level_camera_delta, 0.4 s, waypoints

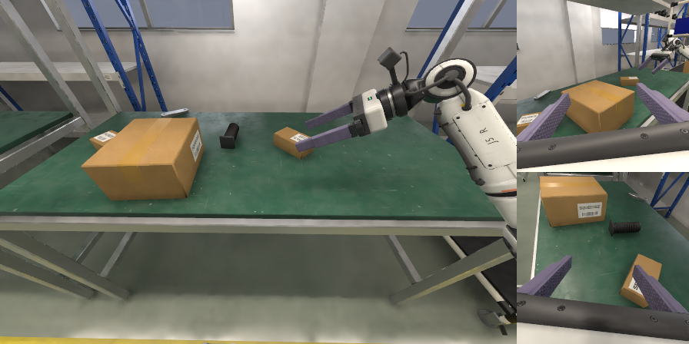R 128 229 409, -77 56 30, 38 2 93, 118. L -430 145 218, 67 7 74, 74 -10 -67, 128. Camera 359, 0 67 75, 100 0 0

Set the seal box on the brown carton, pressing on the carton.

R512521588480541467500 L500500500
